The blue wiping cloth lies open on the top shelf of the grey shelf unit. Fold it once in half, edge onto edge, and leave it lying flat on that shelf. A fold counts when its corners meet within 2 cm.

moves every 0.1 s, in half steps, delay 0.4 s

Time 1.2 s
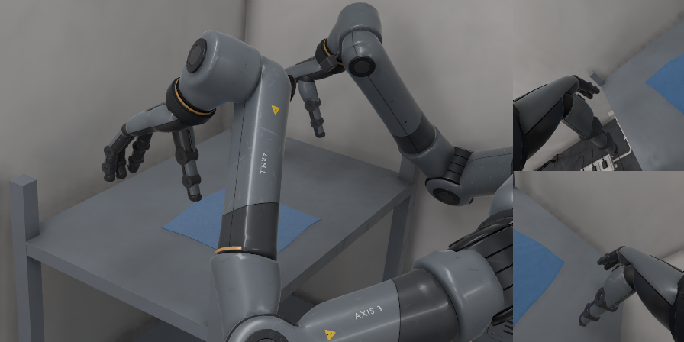C526 R527650614499600498416500554096t517487622i529606624m506607625r482607621e605671611 L478637516499600499583500445096t517513622i529394623m506393625r482393621e517651440

hold
Le503486485
Le508464464
Le512446450
Le514442454
Le519442455
Le520440460
Le524440465
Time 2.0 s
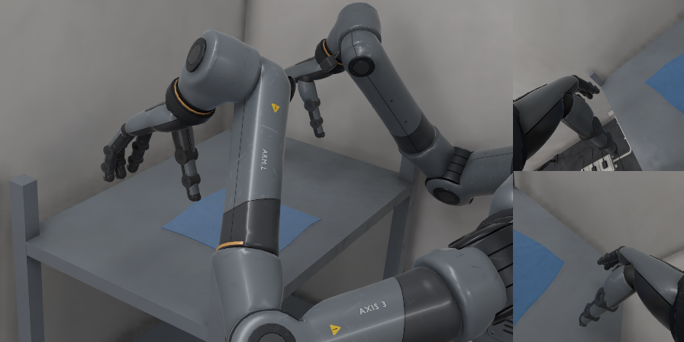C526 R527650614499600498416500554096t517487622i529606624m506607625r482607621e605671611 L478637516499600499583500445096t517513622i529394623m506393625r482393621e518644434

hold
hold
hold
hold
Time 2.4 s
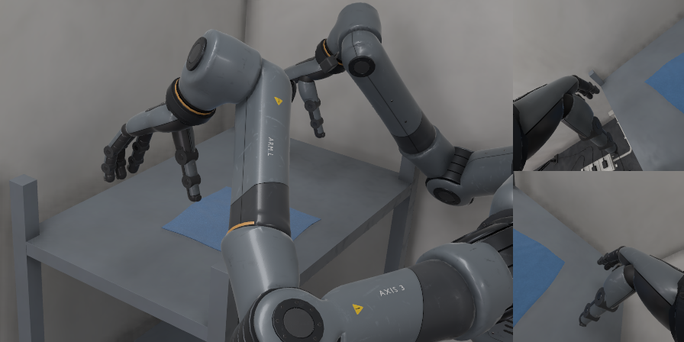C526 R527650614499600498416500554096t517487622i529606624m506607625r482607621e605671611 L478637516499600499583500445096t517513622i529394623m506393625r482393621e522631426

hold
R501500498t500502501i500498501m500498500r500498500 L503500502t500498501i500502501m500502500r500502500
R496504485500496500500t500507502i499493501m500492500r501492500 L515508525500504500500t500493502i499507501m500508500r501508500
R488512468500490500500t500511501i499489501m500488500r501488500 L527518550500506500500t500489501i499511501m500512500r501512500
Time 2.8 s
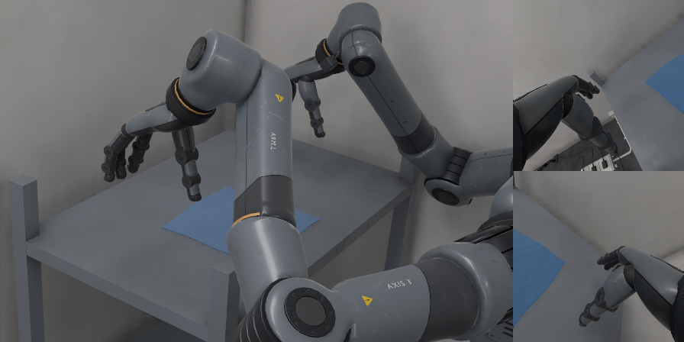C526 R527650614499600498416500554096t517487622i529606624m506607625r482607621e605671611 L478637516499600499583500445096t517513622i529394623m506393625r482393621e523630425

R483518457498488499500t500511501i499488500m500488500r501489500 L534528564500508500500t500489501i499512500m500512500r501512500
R483520454497486501500t500512500i499489500m500488500r501488500 L536536571500510500500t500488500i499511500m500512500r501512500
R483522454499486502500t500511500i499488500m500488500r501488500 L536542571500510500500t500489500i499512500m500512500r501512500
R486524454500486500500t500511500i499488500m500488500r501488500 L536544568500510500500t500488500i499512500m500512500r501512500
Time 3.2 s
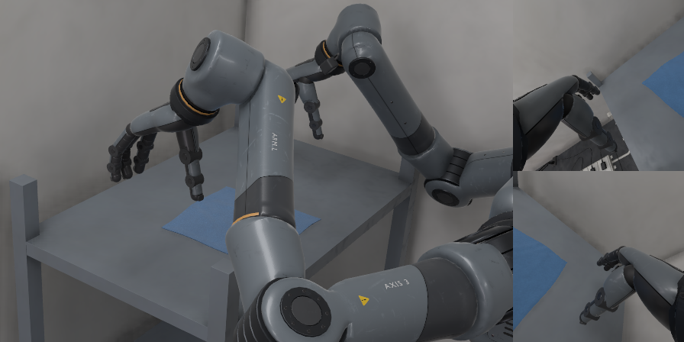C526 R526651611499600498414500552089t517494624i528598625m506600625r483599621e604672610 L481639521500600499582500443089t517506624i528402625m506400625r483401621e521632428

R486526454500486500500t500512500i499488500m500488500r501488500 L536548564502510501500t500488500i499512500m500512500r501512500
R485530455498486499500t500511500i499489500m500488500r501489500 L535552563502510501500t500489500i499511500m500512500r501511500
R485532458497486501500t500510500i500495500m500495500r500495500 L533556561500510500500t500491500i500505500m500505500r500505500
R487536459499486502500t500502500i500496500m500496500r500496500 L530560559500510500500t500498500i500504500m500504500r500504500
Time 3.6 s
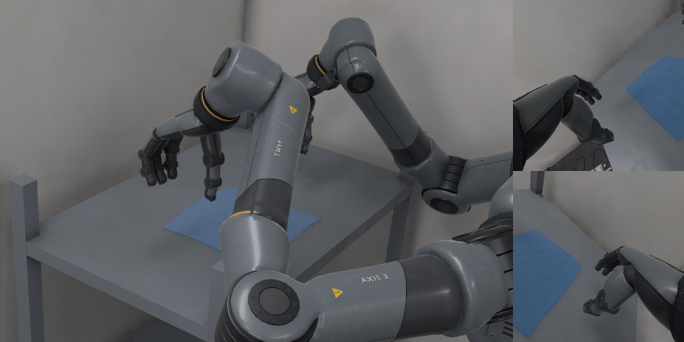C526 R522656601499600497410500543060t517508624i527583625m506585625r484584621e603675607 L489647536500600499578499437060t517492624i527416625m506415625r484416621e515637438

R488538465502486501500t500502500 L527562553503508499500t500498500
R492538470500488500500i500497500 L524562543503508499500i500502500
R494534477500492500500t500508498i500495499m500497499 L517558529500506500500t500492498i500505499m500503499
R496528485t500501500i500499500m500499500 L510550517t500499500i500501500m500501500
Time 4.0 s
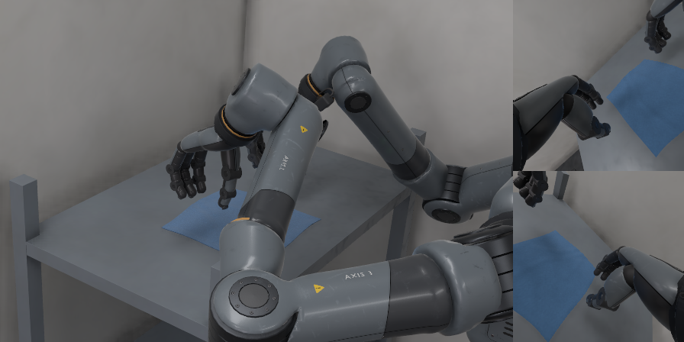C526 R519662593499600496406501534040t517519624i526574625m506575625r485575621e603677604 L495657548499600499574500432040t517482624i526426625m506425625r485425621e513642445

R498518492i500502500 L504530508i500499500
Rt500498501 L502510501t500502501
Rm500501500 Lm500499500
hold
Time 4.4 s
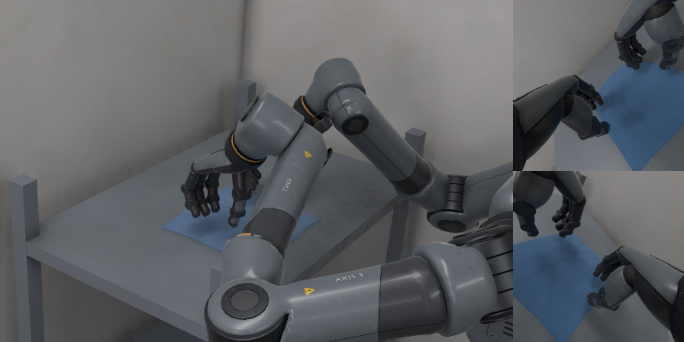C526 R517670587500600497404500527032t517523623i526570624m506572624r485573621e606681602 L499671556499600499570500429032t517477623i526430624m506428624r485427621e513650452

R502502501 L500500500
R502510501 L502510501
R502522501 L503522499
R502526501 L503526499
R503522499502500501500 L503522499
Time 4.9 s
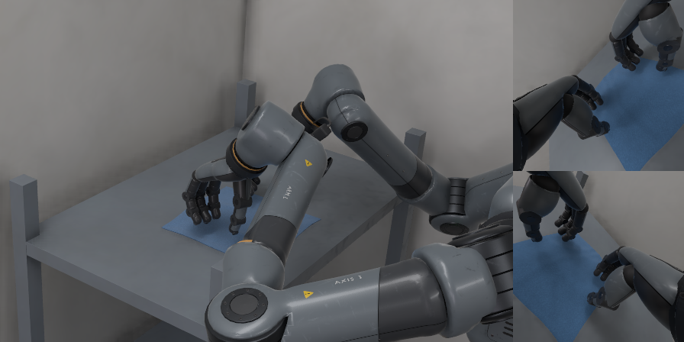C526 R517671586499600497404500527036t517521624i526573625m506573624r485573621e606682602 L500673557499600499570500429036t517479624i526427625m506427624r485427621e513650451

R503518499 L503518499
R500514500 L500514500
R500510500 L500510500
R500508500 L500508500
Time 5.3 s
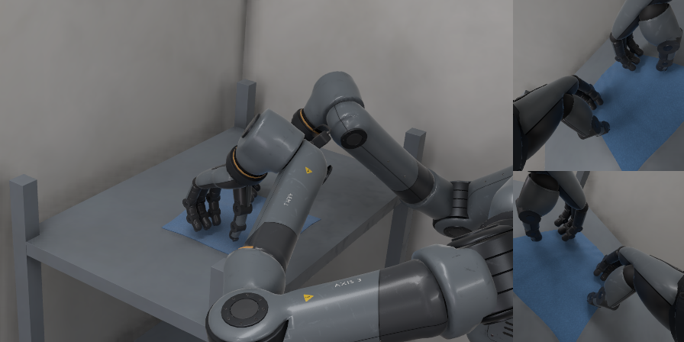C526 R517675586499600497404500527036t517521624i526573625m506573624r485573621e609684602 L500677557499600499570500429036t517479624i526427625m506427624r485427621e514652451

R499510502
Rt500499500 Lt500501500
hold
hold
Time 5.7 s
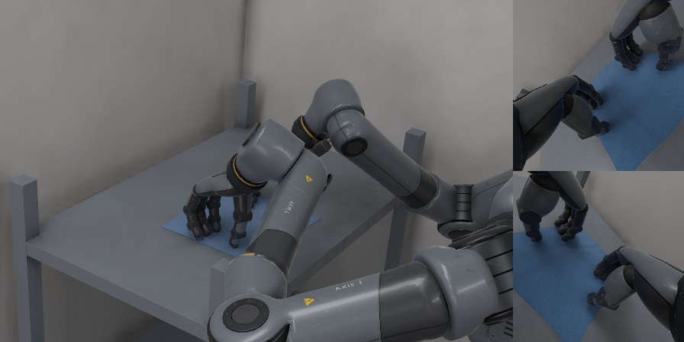C526 R517677586499600498404499527036t517521624i526573625m506573624r485573621e610685602 L500679557499600499570500429035t517479624i526427625m506427624r485427621e514653450

Rt500504500i500495500m500495500r500495500 Lt500495500i500505500m500505500r500505500
R497508501
R497506501r500495500 Lm500505500r500505500
Rt500505500i500495500m500495500r500494500 L498508503500500500500t500495500i500505500m500505500r500505500
Ri500495500m500495500r500495500 Li500505500m500505500r500505500
R497508501t500504500i500495500m500495500r501494500 Lt500496500i500505500m500505500r500505500
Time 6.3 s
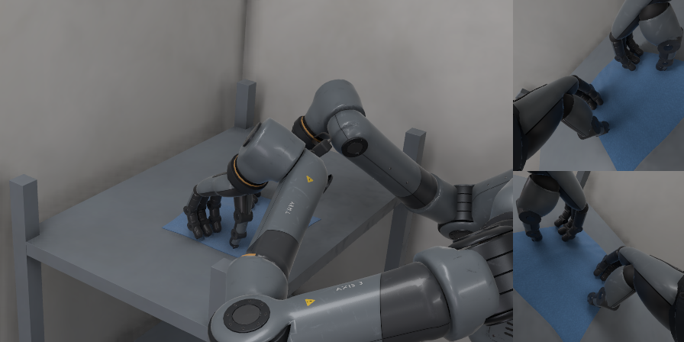C526 R518677586499600498404499527035t517521624i526572625m506572624r485572621e610685602 L500679556499600500570500429034t517478624i526428625m506427624r485428621e514653450

Rt501505500i500495500m500495500r501494500 L497506501t501496500i500505500m500505500r500505500
R497506501i500495500m500495500r501494500 L499506502t501495500i500505500m500505500r500505500
Rt501505500i499495500m500495500r501494500 Lt501495500i499505500m500505500r500505500
Rt501505500i499494500m500495500r501494500 Lt500495500i499506500m500505500r500505500
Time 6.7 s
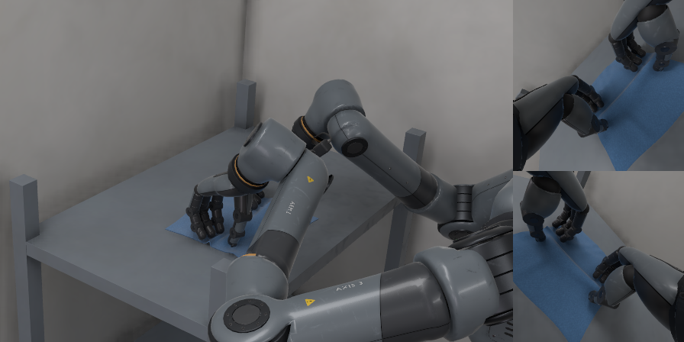C526 R517677586499600498404499527023t516526624i525565625m506565625r486564621e610685601 L501679557499600500570501429022t516473624i525435625m506435625r486435621e514653451

R497508501t500505500i499494500m500495500r501494500 L497508501t500495500i499506500m500505500r500505500
Rt500505500i499494500m500495500r501494500 Lt500495500i499506500m500505500r500506500
Rt500505500i499493500m500495500r501494499 Lt500495500i499507500m500505500r501506500
Rt500505500i499493499m500495500r500495499 Lt500495500i499507499m500505500r501506500
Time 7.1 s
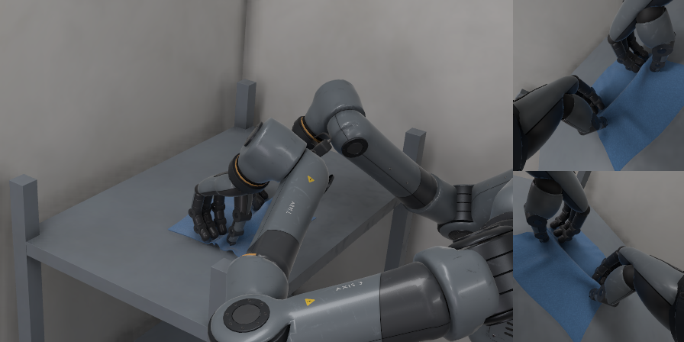C526 R517677586499600498404499527013t517530624i525560625m506559625r487557621e609685601 L501679557499600500570501429011t517468624i525440625m506441625r486441621e514653451

Rt500505500i499492498m500495500 Lt500495500i499507498m500505500r500505500
Rt500506500m500495500 Lt500494500m500505500
Rt500504499i500495499m500499499 Lt501494498i499506498m500502499
Rt501510497i499491497m500497498 Lt502488496i499509497m500504498
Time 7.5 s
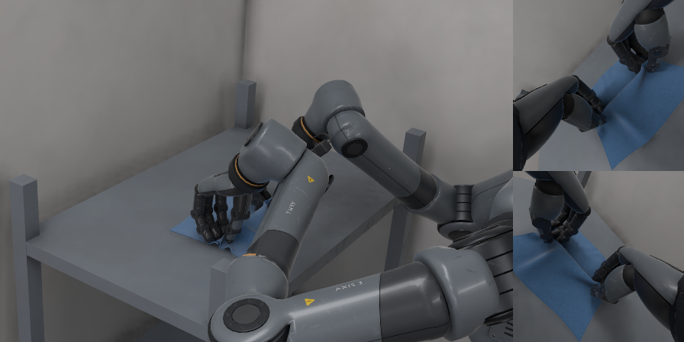C526 R517677585498600498404499527001t517536624i524554626m506553625r487550621e609685601 L501679557499600500570501429000t517463624i524446626m506447625r487448621e514653451

Rt502516494i499488495m500495497 Lt502482494i499511496m500506497
Rt502517494i499488495
Rm500494498
L497508501
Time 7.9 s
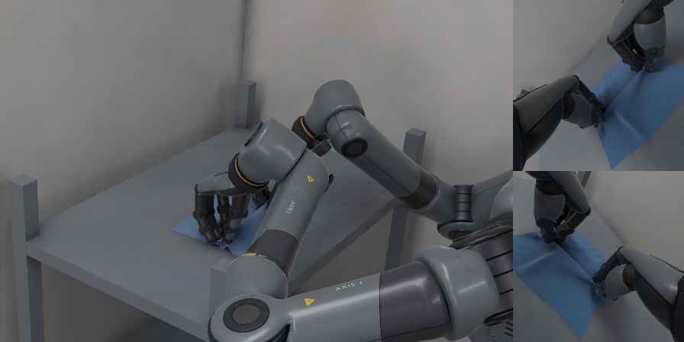C526 R517677585498600498404499527000t517537625i524553626m506551625r487548621e609685601 L501679557499600500570501429000t516462625i524449625m506450626r487452621e514653451

Lt503482494
hold
hold
hold
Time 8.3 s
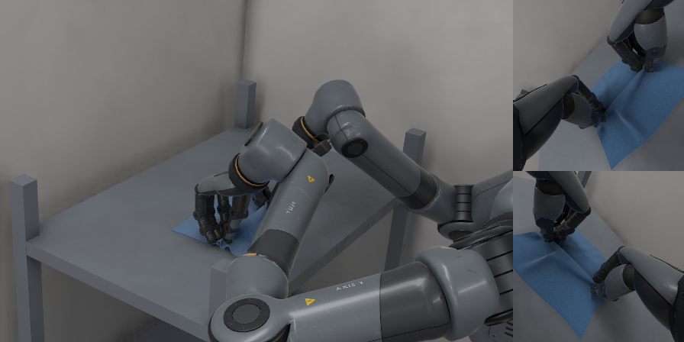C526 R517677585499600498404499527000t517538624i524552625m506551625r487548620e609685601 L501679557499600500570501429000t515462625i524450625m506450625r487452621e514653451

R498508503
R498498503 L496498499
R496482502 L496484499
R494458501498502499500 L493460500499500497500
R496436499 L492438497
R495424497497500501500 L493424495498500496500
R493420495 L492420494
R489426498496500499500 L491426496498500496500
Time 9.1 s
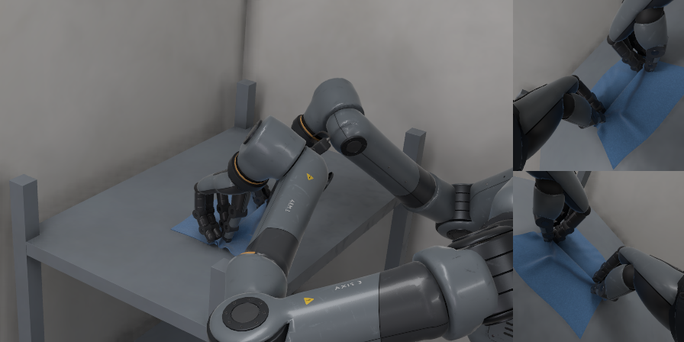C526 R516674586499600498404500527000t517538624i524552625m506550625r487548620e607683601 L500676557499600500570500429000t515462625i524450625m506450626r487452621e513652452

R489438498 L489438495498500496500
R494462498497500501500 L492460497
R498484499 L497484498498500499500
hold
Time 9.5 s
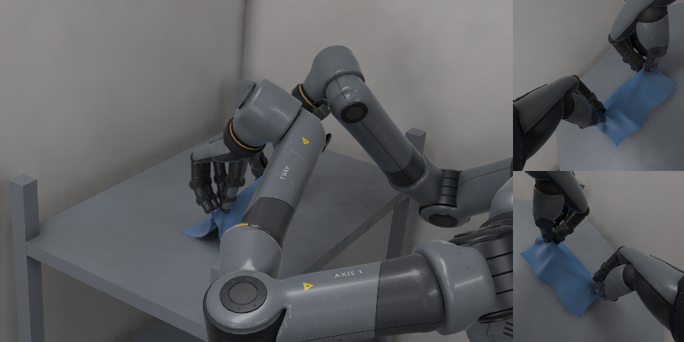C526 R515659585499600496404500528000t517538624i524552625m506550625r487548620e597674601 L499661556502600499570498429000t515462625i524450625m506450626r487452621e511645455

hold
hold
hold
hold
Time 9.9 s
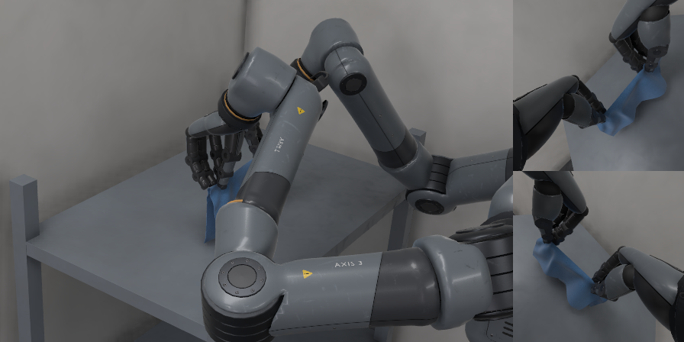C526 R514652585499600494404501528000t517538624i524552625m506550625r487548620e594671601 L497654556504600498570496429000t515461625i524450625m506450626r487452621e511642456

hold
hold
hold
L500500500
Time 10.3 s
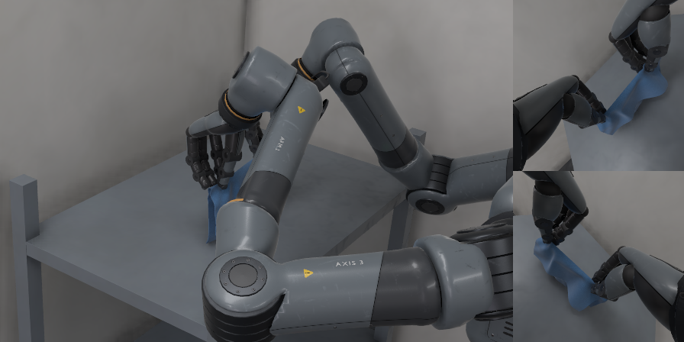C526 R514652585499600494404501528000t517538624i524552625m506550625r487548620e594671601 L497654556504600497570496429000t515461625i524450625m506450626r487452621e511642456

hold
hold
hold
hold
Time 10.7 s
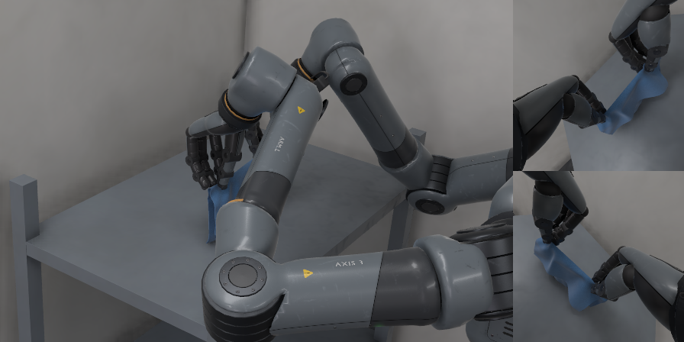C526 R514652585499600494404501528000t517538624i524552625m506550625r487548620e594671601 L497654556504600497570496429000t515461625i524450625m506450626r487452621e511642456

hold
R498502503 L499502502
R486510510499500497500 L484512509498500499500
R471522517497500493500 L470522516496500495500
R456530525495500489500 L456530525495500489500
R444536532493500485500 L444536532493500485500
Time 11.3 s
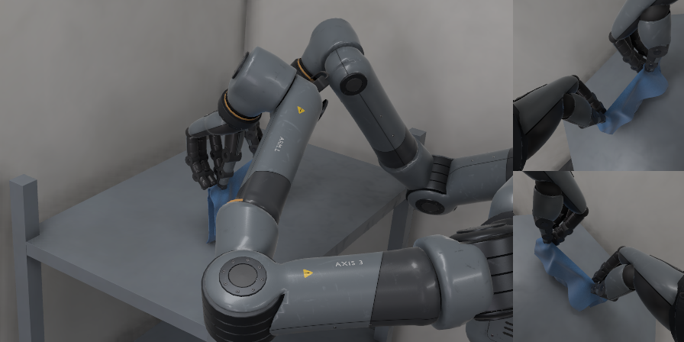C526 R514652585499600494404501528000t517538624i524552625m506550625r487548620e594671601 L497654556504600497570496429000t515461625i524450625m506450626r487452621e511642457

R439538536489500480500 L439540536491500482500
R439540536489498478500 L437540535488500479500
R442540535487498477500 L441540532486500478500
R445540530488500475500 L445540530488502479500
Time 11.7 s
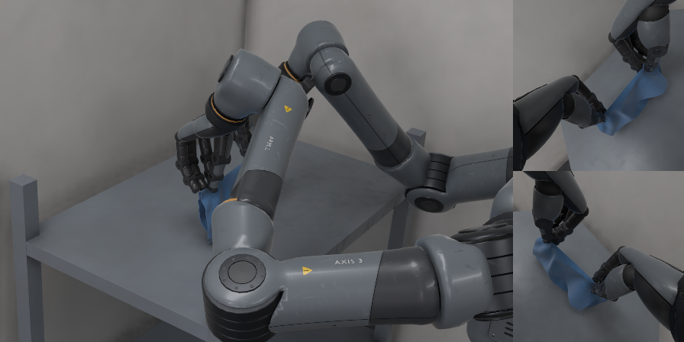C526 R509656588504600492404506528000t517538624i524552625m506550625r487548620e593670601 L492658559508600495570491429000t515461625i524450625m506450626r487452621e510643460

R452540528489500478500 L452540528489500480500
R459538525491500482500 L457538524489500480500
R466532521493500485500 L465532519491500484500
R473524515494500488500 L474526516494500488500
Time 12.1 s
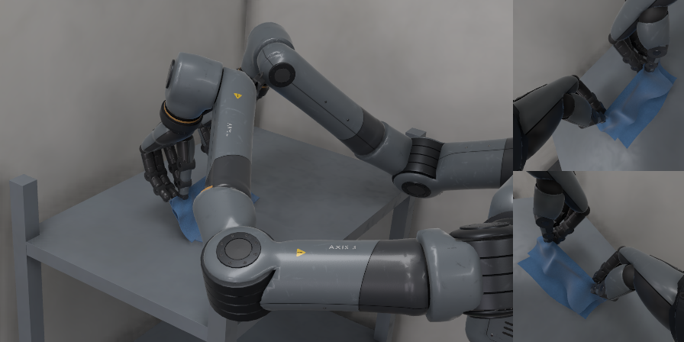C526 R496664595521596484406524525000t517538624i524552625m506550625r487548620e586661598 L480666566523596486567474431000t515461625i524450625m506450626r487452621e510643473

R482516512496500492500 L483518510496500495500
R488510506 L489510505497500498500
R495504504501500498500 L494504501
L497502501500500500500
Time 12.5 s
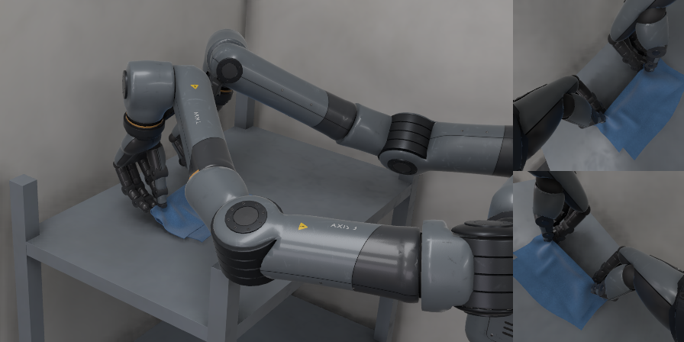C526 R487673600537590476412542522000t517538624i524552625m506550625r487548620e575644590 L471675571538590478561458433000t515461625i524450625m506450626r487452621e513639491

L500500500
hold
hold
R500500500
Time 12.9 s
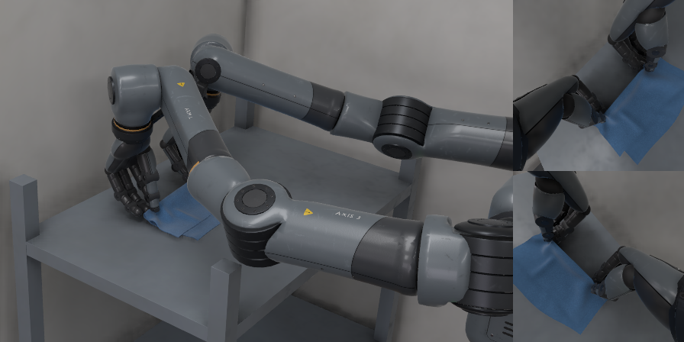C526 R485675601540588474413545522000t517538624i524552625m506550625r487548620e573638587 L469677572540588476560455434000t515461625i524450625m506450626r487452621e515638495

Lt503483494i499510496m500505497
L498500499t502494497i500499500m500497499r499492501
L494498501t501511500i501485502m500484500r498479501
L491494506t501521499i502475500m500475499r498475501
L487488508t501524500i503473499m500477500r498477500
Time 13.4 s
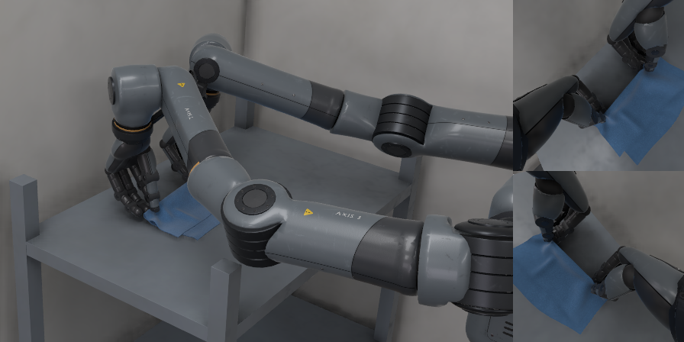C526 R485675602540588475413545522000t517538624i524552625m506550625r487548620e573638586 L469677573540589476560455434000t515461625i524450625m506450626r487452621e515638494

L491480506501502503500t500515499i502483497m500487499r499489499
L494472501500502507500r500495498
L499464487499502512500t500501500m500499500r500499499
L511460474500504514500
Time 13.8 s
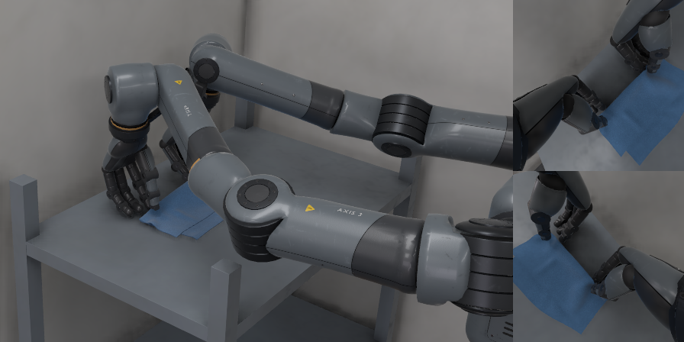C526 R485675601540588475413545522000t517538624i524552625m506550625r487548620e573638586 L467676573540589476560455434024t517474624i525435627m506431625r485431623e515637496

L528466456499504516500
L542478442499504516500
L552494434499506519500
L555508434499506516500
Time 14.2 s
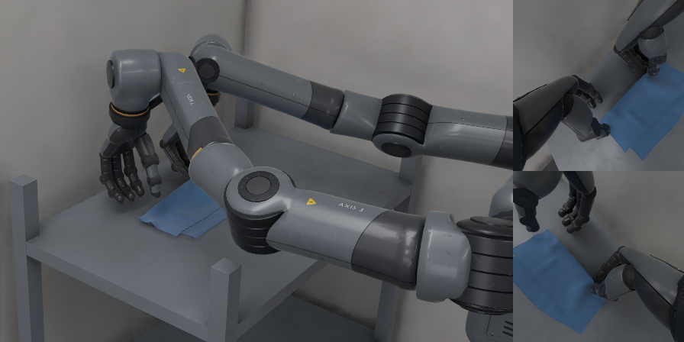C526 R485675602540588475413545522000t517538624i524552625m506550625r487548620e573638586 L466669571532591475562460433045t516484624i526423624m506423625r485423621e514635493

L554520442498504513500
L548526455498502511500
L538530470498502506500
L523528484499502502500
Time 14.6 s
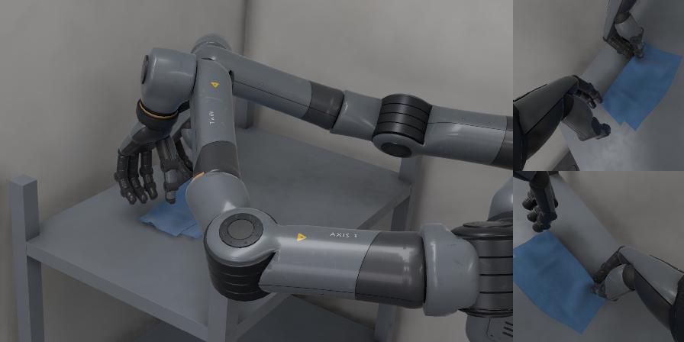C526 R485675601540588475413545522000t517538624i524552625m506550625r487548620e573638586 L476667558518595474565468431045t517484624i526423624m506423625r485423621e510641472

L512516494
hold
hold
hold
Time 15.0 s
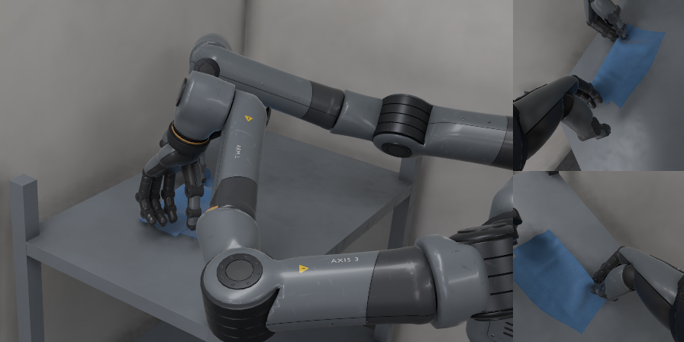C526 R485675601540588475413545522000t517538624i524552625m506550625r487548620e573638586 L483672551512596473566472430045t517484624i526423624m506423625r485423621e511646461

L500500500
hold
hold
hold
hold
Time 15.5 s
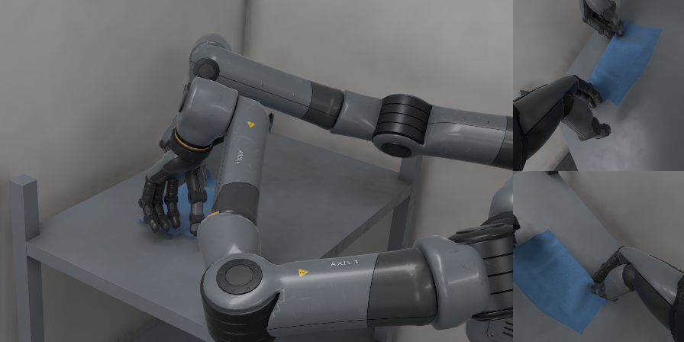C526 R485675602540588475413545522000t517538624i524552625m506550625r487548620e573638586 L484673551513595473565471430045t517484624i526423624m506423625r485423621e511646461

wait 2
L500504500
L500512500
L501518498
L499518497
L499514497
L501510498
L501508498
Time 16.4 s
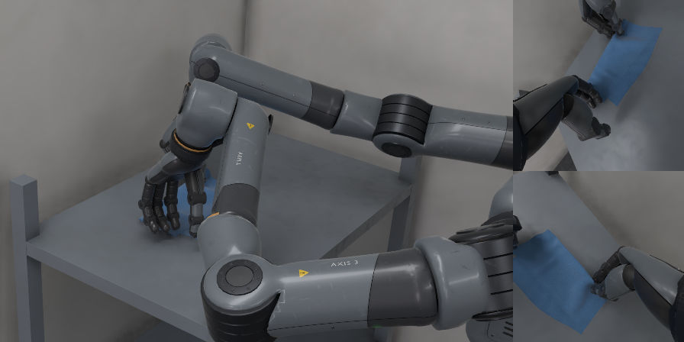C526 R485675601540588475413545522000t517538624i524552625m506550625r487548620e573638586 L484674551513595473565471430045t517484624i526423624m506423625r485423621e511647461

hold
Li500499501
hold
hold
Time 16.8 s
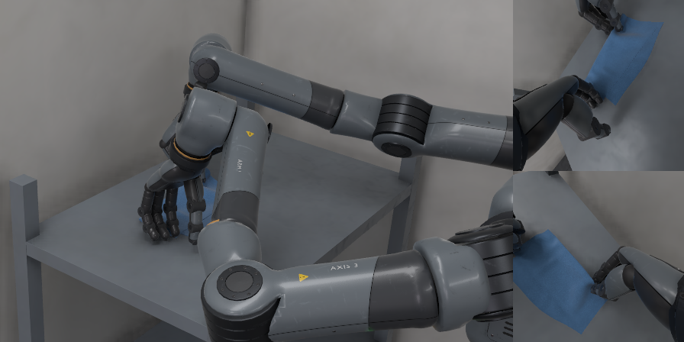C526 R485675601540588475413545522000t517538624i524552625m506550625r487548620e573638586 L484677550512596473566472430044t517484624i526424624m506423625r485423621e511648460

hold
hold
Li500497501
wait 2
L504506498i500497500
L509506497i500497500
L514506497i500497500
L515506496
L515504496
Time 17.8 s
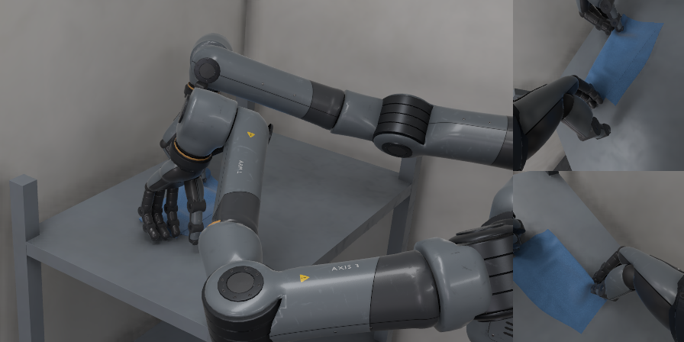C526 R485675601539588475413545522000t517538624i524552625m506550625r487548620e573638586 L484677550512596474566473430044t517484624i526424625m506423625r485423621e511648460

L515504496
L509504497i500498500
hold
hold
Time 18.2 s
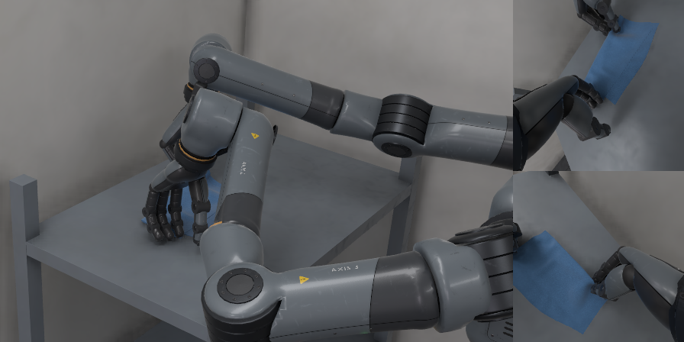C526 R485675601540588475413545522000t517538624i524552625m506550625r487548620e573638586 L486677550512596474566473430044t517484624i526423625m506423625r485423621e511649459

Le500494500
Li500499500e497472491
L503504499e494450484
Le494440484
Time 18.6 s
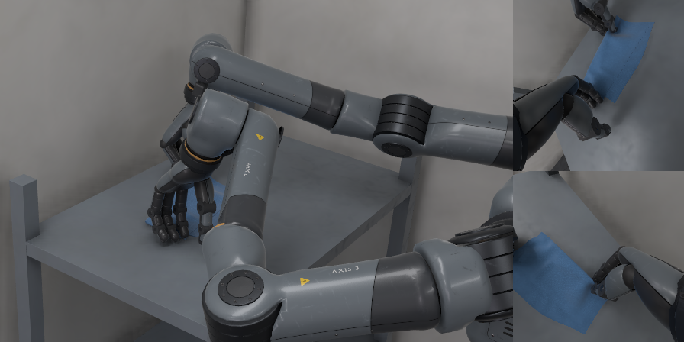C526 R485675601540588475413545522000t517538624i524552625m506550625r487548620e573638586 L488677549512596474566472430045t517484624i526422625m506423625r485423621e511649459

Li500499500e496440488
Le497440491
Le501450491
Li500499500
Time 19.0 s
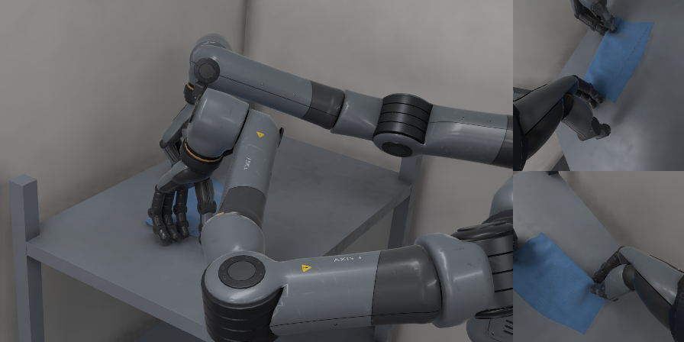C526 R485675601540588475413545522000t517538624i524552625m506550625r487548620e573638586 L488677550512596473566472430045t517484624i526423625m506423625r485423621e511643457

hold
hold
hold
hold
